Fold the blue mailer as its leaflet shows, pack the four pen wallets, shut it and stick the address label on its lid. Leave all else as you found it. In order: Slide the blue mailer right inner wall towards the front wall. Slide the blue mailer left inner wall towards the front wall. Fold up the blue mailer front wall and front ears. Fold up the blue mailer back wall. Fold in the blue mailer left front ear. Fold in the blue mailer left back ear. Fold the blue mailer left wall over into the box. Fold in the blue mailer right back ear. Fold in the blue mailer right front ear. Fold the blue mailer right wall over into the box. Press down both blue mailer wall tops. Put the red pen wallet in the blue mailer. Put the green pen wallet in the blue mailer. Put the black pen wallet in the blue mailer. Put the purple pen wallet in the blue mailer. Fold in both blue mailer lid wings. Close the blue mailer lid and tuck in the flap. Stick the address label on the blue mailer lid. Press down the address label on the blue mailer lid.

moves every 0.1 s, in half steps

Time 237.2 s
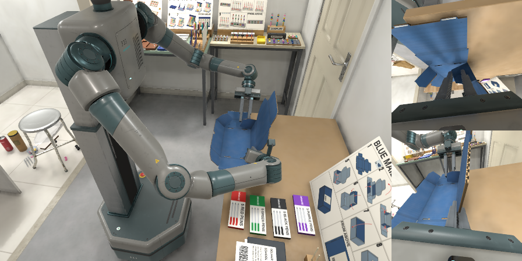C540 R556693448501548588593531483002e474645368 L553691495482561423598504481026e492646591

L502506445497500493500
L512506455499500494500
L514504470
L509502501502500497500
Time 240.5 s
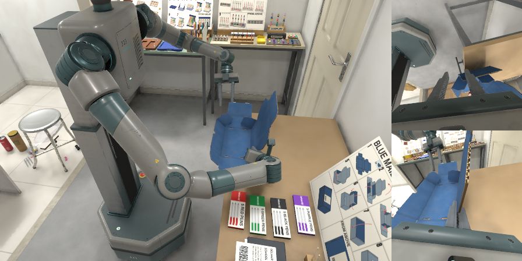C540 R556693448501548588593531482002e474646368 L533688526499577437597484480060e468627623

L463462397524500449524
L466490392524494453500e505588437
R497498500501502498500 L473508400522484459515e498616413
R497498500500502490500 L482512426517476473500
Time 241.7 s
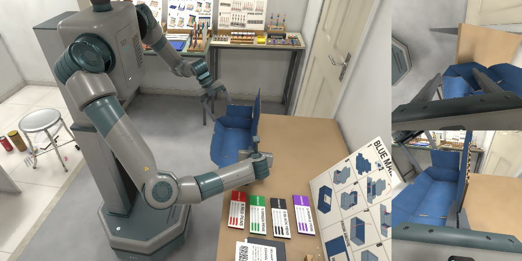C540 R554693449514550585598504482002e465649362 L529685500545585472589456508089e469660592

L558496485511492498490
R495498504 L540492482514492498500
L519490477517492497500e556502439
L505494469518496498500e562494444
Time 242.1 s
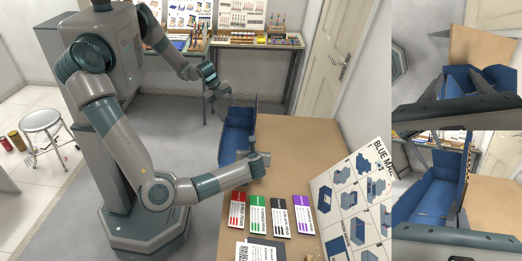C540 R554693448518550585598500480002e463649361 L537684497546586481589454509080e478661582

R495498504500496500500 L499504463520504499500e569482455
R495498507 L496516460520510507500e575474453
L495524459521512515500e580468449
L495530459523512526500e585464440
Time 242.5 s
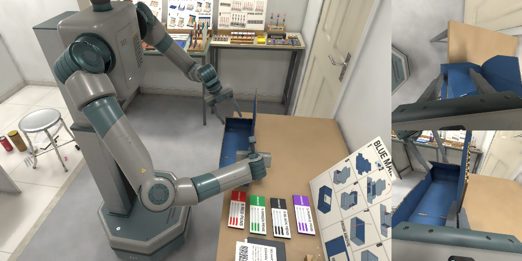C540 R554693448517550585598499481002e463649361 L537685492544589491590456501080e491657574

L496532460526512529500e584460434
L498530472528512530500e579456441
L497532480525514530500e572454451
L500540493521516532500e561452472
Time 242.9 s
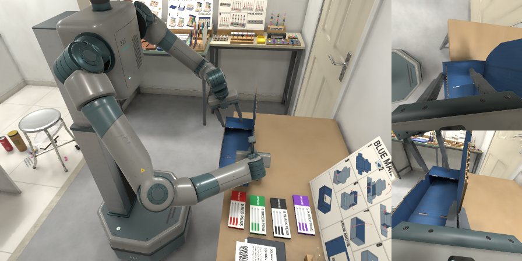C540 R554693448517550585598499481002e463649361 L537688487531595505595470491080e505650564

L503540510520522531500e553446498
L491530533515540528500e552426534
L478530545510562527505e541422559
L478526548506578526500e529430570
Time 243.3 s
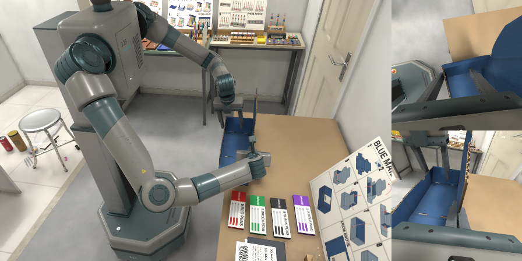C540 R554693449517550585598500481002e463649361 L536694490517598510594487468085e514639566

L489516543503584524500
L501508537502586521500
L506504533502586518500
L510502524501588516500
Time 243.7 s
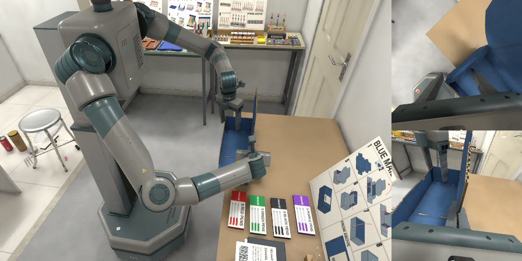C540 R554693449516550585598500481002e463649361 L536697496509599506567498426085e517629576

L513502516500588514492
L518500506499588512500
L521498498499588509480
L523498492497588508500
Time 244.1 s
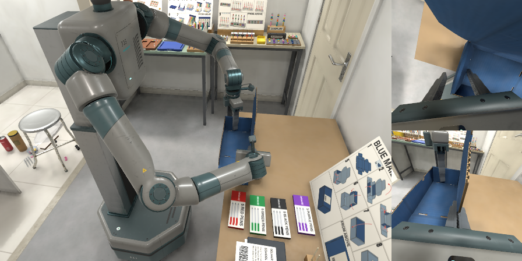C540 R553693449516550585598500482002e464649361 L538697497504600502526501403063e519623579

L523496492497582508483
L515494493499558504500
L508492496499530502460
L500492497500508500460
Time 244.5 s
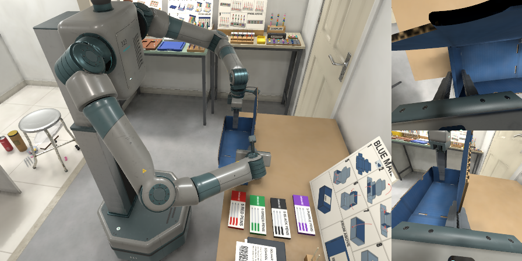C540 R554693449517549585598500480002e463650361 L542696495500600499481499402023e522619578

L499496504500500500476
L498500503503498500500
hold
hold
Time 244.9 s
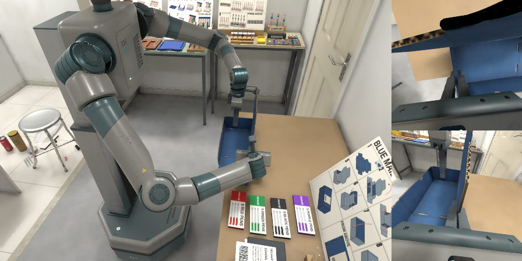C540 R554693449517550585598500481002e463649361 L542696496500600499481500402008e522618578

hold
hold
hold
hold
R496498502500498500528
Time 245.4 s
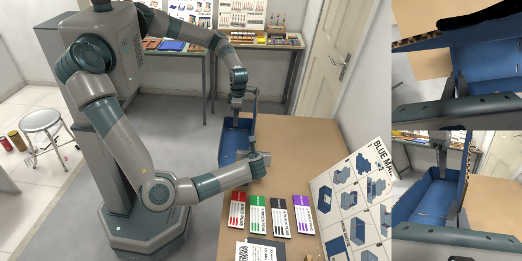C540 R554693449517550585598500481007e463649361 L542696496500600500481500402008e522618578

hold
R497498500500500500500
hold
R488500482500496500500
R469504446500488500500
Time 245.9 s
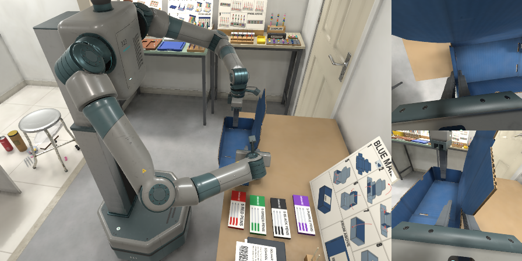C540 R553693448516550585598500482030e463649361 L542696496500600500481500402008e522618578

R450506415500480500525
R436506400500474500500
R429502410501470498540
R421498429502470501528
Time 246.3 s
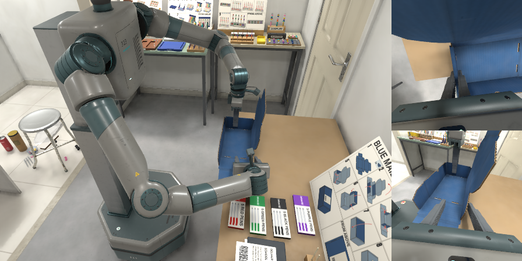C540 R544694433504550586600500495082e459646354 L542696496500600500481500402008e522618578

R413498460502472501530
R406498494500476500500
R420500516500488500516 L499498502
R448500525500508500500
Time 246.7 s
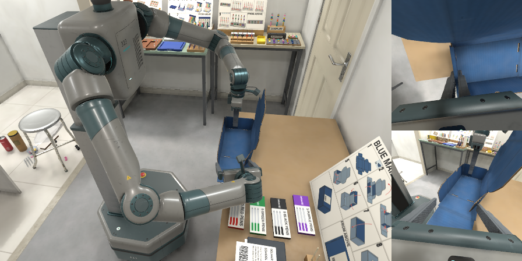C540 R529694429493550586600499509128e453645349 L542696496500600500480500402008e522618578

R477498525500522500500
R493498524500532500500
R497498525500534500500
R497498522502534501500
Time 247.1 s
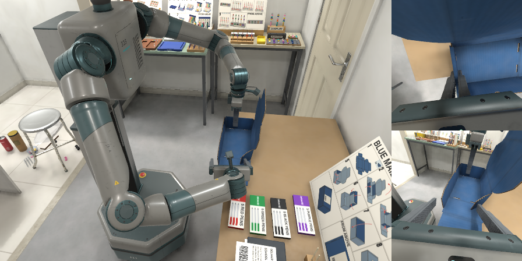C540 R527694433507550586600500492128e443647345 L542696496500600500481500402008e522618578

R506496519502528501500
R522496513
R536496508501506498470
R544498507
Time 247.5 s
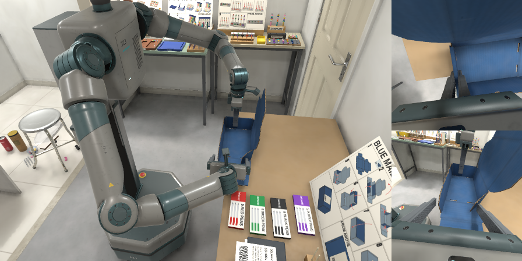C540 R529694435517550585598500480128e440648345 L542696496500600500481500402008e522618578

R540498523500500500460
R531498549500500500490
R523498575498500499473
R519498590
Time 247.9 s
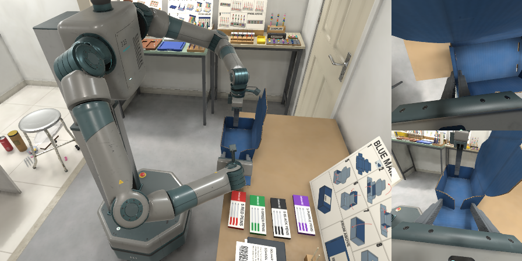C540 R536694442517550585598500480077e447650350 L542696496500600500482500402008e522618578

R515498579500500500490
R510498549
R502498521
hold
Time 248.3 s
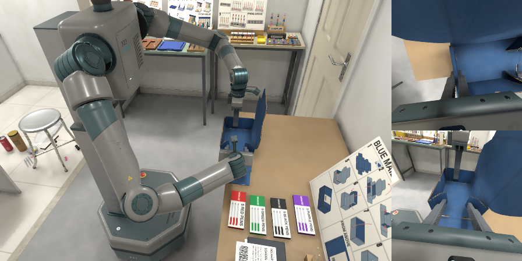C540 R538694451517550585598500481067e451652355 L542696496500600500481500402008e522618578

R492490480500500497521
R484478440
R473470407496494492490
R462474402491484481486
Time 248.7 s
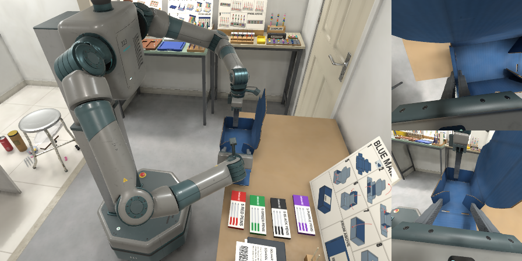C540 R536691444517550585598498481088e448649349 L542696496500600500481500402008e522618578

R454486416484468467472
R447498433478454452500
R443508445473446441468
R443514449470442435500
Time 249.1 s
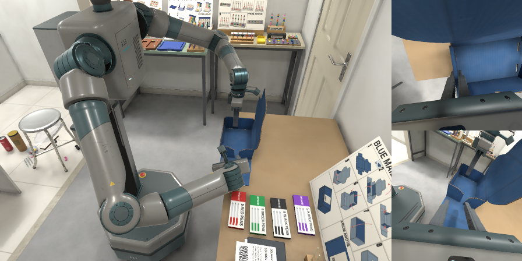C540 R528690430511556582596472505048e442644342 L542696496500600500481500402008e522618578

R442516451469440434488
R442516451469438434500
R442516451469438434488
R443514452469438434500
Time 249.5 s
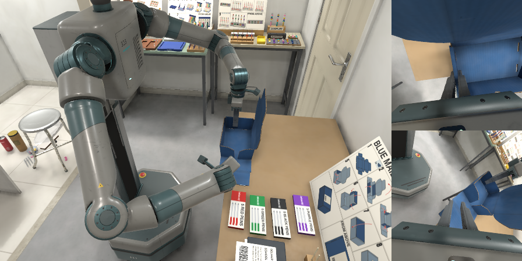C540 R518693421508567574569442544024e435639336 L542696496500600500481500402008e522618578

R444514451469438434488
R446514452469440434500
R456524461472450446488
R471544479480470469500
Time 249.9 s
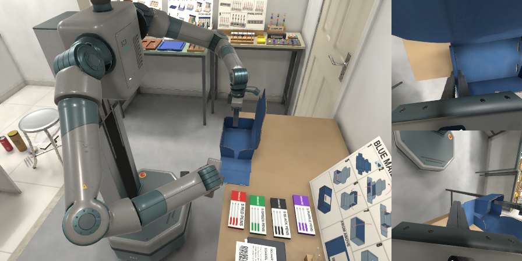C540 R509697413512575565523435572000e427634330 L542696496500600500481500402008e522618578

R486560495489486487500
R493572503494496498500
R497560505494500501500
R498536503
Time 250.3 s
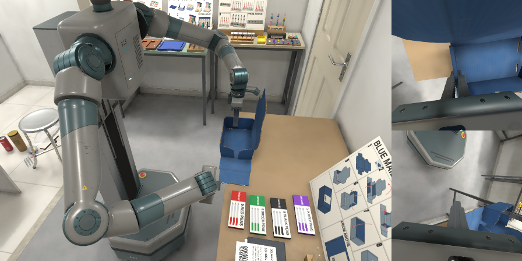C540 R507708412512578561515438577000e426637332 L542696496500600500481500402008e522618578

hold
hold
hold
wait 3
R502498501
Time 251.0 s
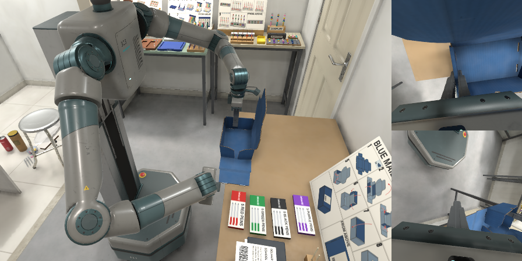C540 R507710412512579560516438577000e426638332 L542696496500600500481500402008e522618578

hold
hold
hold
R512498496
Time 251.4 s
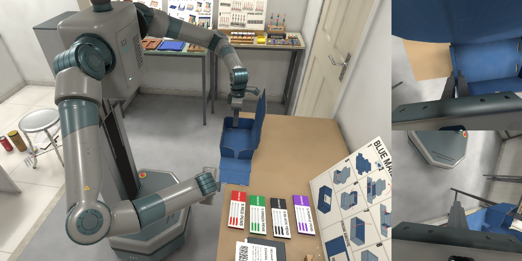C540 R508710412512579560516438577000e426638333 L542696496500600500481500402008e522618578

R526498494
R539496491500498500500
R539490493
R527464497
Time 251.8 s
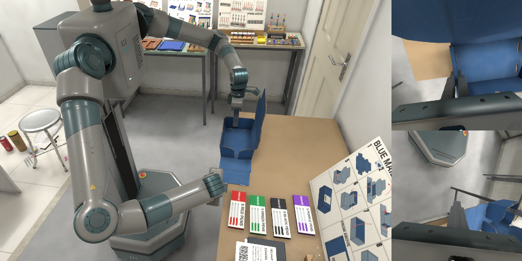C540 R513709411511579561515438577000e430639334 L542696496500600500481500402008e522618578

R514430500
R509400509494500501500
R512386514489500502514
R521388525480500503510
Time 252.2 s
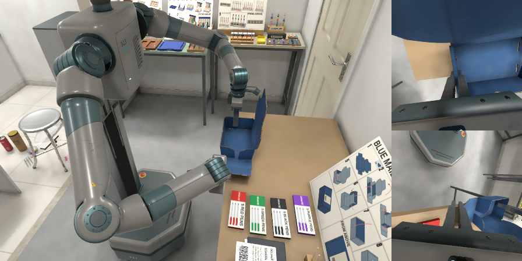C540 R516693412511581557515442580014e434634331 L542696496500600500482500402008e522618578

R531396536477500505526
R539408552474500506500
R546420567472500505539
R550438582472500505500
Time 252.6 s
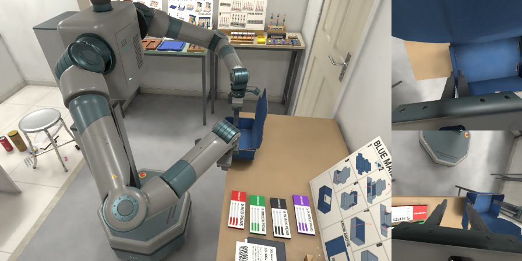C540 R523677421508590544517456588060e451630335 L542696496500600500482500402008e522619578

R547456590471500506520
R541478581468500507500
R533494568468500507515
R523514561469500505500e594504592
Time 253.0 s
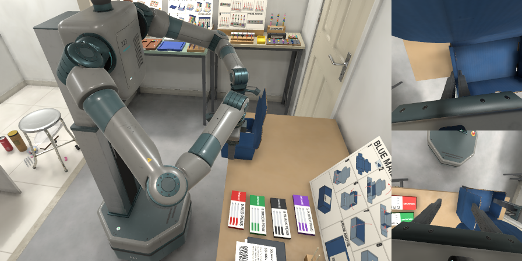C540 R530674434504596526518473595095e473629350 L542696496500600500482500402008e522618578

R516528560469500505500e579512593
R510546559472500505500
R509558553475500504500
R505564538480500503500
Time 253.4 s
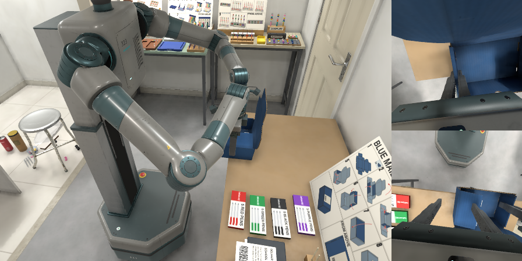C540 R532682444501599510519490598095e485632366 L542696496500600500481500402008e522618578

R502564521483500503495
R498562506486500502500
R496556495487500501480
R495546489492500501500
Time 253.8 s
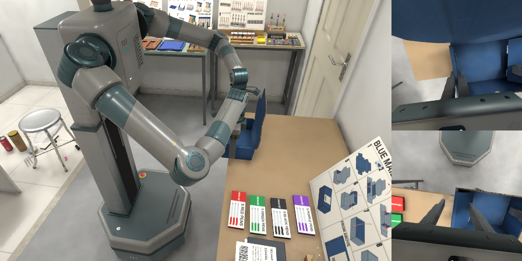C540 R532692445500600502519498598074e488635372 L542696496500600500481500402008e522618578

R496534488496500499476
R499520492
R502504494
R502498497
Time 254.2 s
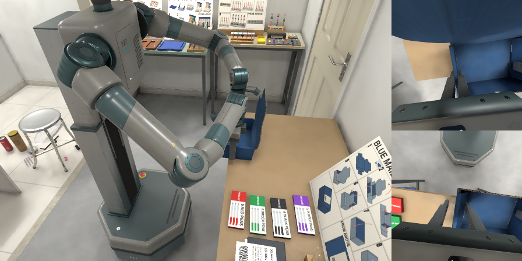C540 R532696444500600500519500598050e487636372 L542696496500600500481500402008e522618578

hold
hold
R500498497500500500460
R498498499500500500460
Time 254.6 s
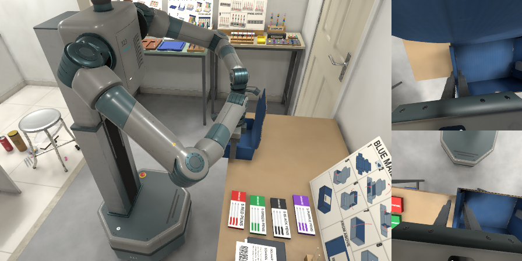C540 R533696444500600501518499598021e487636372 L542696496500600500481500402008e522618578

R498498499500500500464
hold
hold
hold
R522492493 L520494497
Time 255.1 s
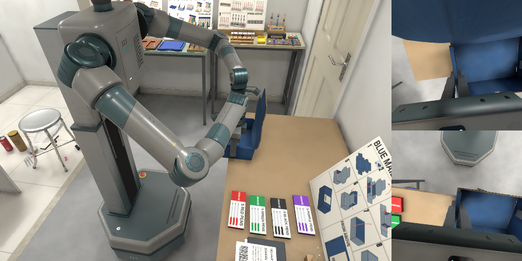C540 R533696444500600500519500598008e487636373 L542696496500600500481500402008e522618578

R543490489 L543492491
R562490485e523482516 L561492487
R565494485500502500500e522484521 L565496488
R565498485e521486522 L565500488
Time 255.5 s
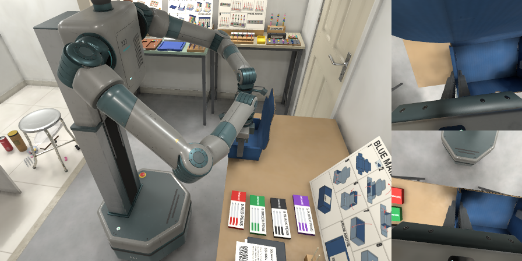C540 R541695442499600500518500598008e490633375 L551695494499600500481500402008e524617574

R561502487 L561504490
R543510489 L542512493
R522518493 L520520497
R505524496 L503526500
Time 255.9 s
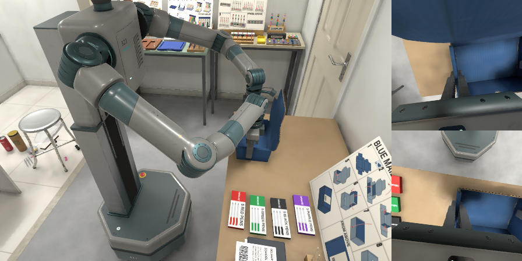C540 R550696441500600500519500598008e493631378 L559696493500600500481500402008e526616570

R500532497 L500534500
R500542497 L500544500
R500548497 L498552499
R500550497 L497554500
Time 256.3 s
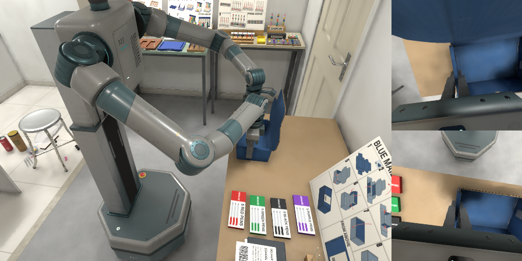C540 R550696441500600500519500598008e493631379 L559696493500600500481500402009e526616569

L497550500
R500540497 L497540500
R500530497500500503514 L497530500499502504515
R498528496500500503509 L497528500499502504509
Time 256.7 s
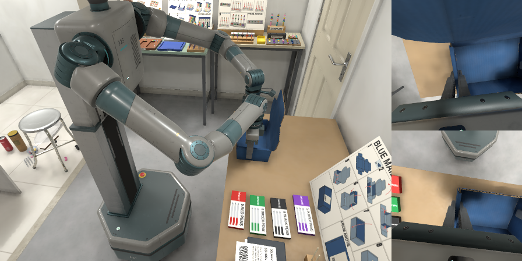C540 R550698441500600499519500598023e493632379 L559697493502600500481500402013e526617569

R500514500
hold
R492484501 L490486500
R494456498 L493456503
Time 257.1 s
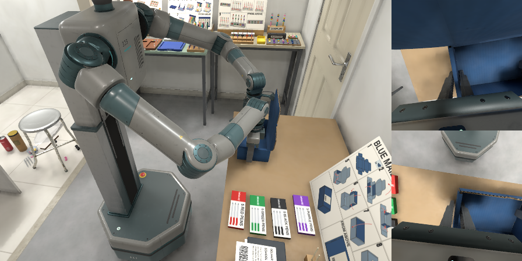C540 R550700440499600500519500598018e492632378 L559700493500600500481500402018e526618570

R496424495501500498507 L499424504501500498507
R497400493e516462484 L502398504
R496396492500500500512e518462486 L500396507500500500509
R494426484 L501424516
